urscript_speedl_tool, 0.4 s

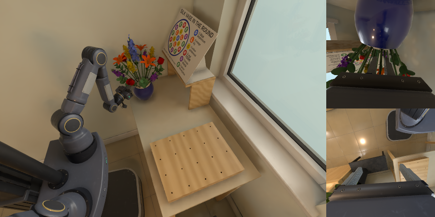R -156 397 -111, 0 100 0, -20 0 98, 110. L -244 695 796, 57 -7 82, -81 7 58, 21. Base. Camera 806, -4 77 63, 100 6 0

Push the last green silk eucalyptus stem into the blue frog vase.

speedl(in_tool([0.000, 0.000, 0.000, 0.00, 0.00, 0.00]), a=5) # right
rq_move(0) # right
speedl(in_tool([0.019, 0.004, -0.056, 0.04, 0.04, 0.00]), a=5) # left
rq_move(207) # left
set_base([0.000, 0.000, 0.000])
